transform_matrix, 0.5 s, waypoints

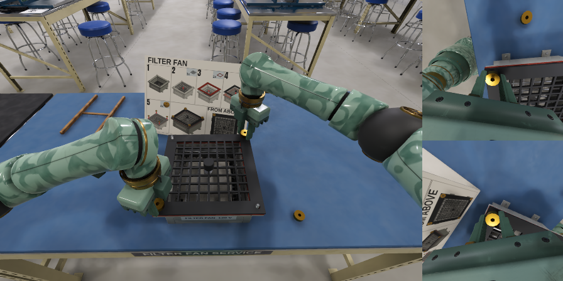R 585 -109 132, 0 -1 -100, -78 -62 0, 27. L 344 127 132, -1 0 -100, 95 -30 -1, 28. Base. Head 0 46. Camera 150 1 550, 69 0 -72, 0 -100 0
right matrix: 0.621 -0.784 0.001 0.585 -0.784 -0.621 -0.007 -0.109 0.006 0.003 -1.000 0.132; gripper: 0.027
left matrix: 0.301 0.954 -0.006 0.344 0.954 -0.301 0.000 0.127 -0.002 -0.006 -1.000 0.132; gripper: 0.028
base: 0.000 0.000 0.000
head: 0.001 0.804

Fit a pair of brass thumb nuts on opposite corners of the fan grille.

right matrix: 0.967 -0.254 0.006 0.586 -0.254 -0.967 -0.003 -0.111 0.006 0.002 -1.000 0.132; gripper: 0.044
left matrix: -0.345 0.939 -0.004 0.344 0.939 0.345 -0.001 0.125 0.001 -0.004 -1.000 0.130; gripper: 0.044
base: 0.000 0.000 -0.001
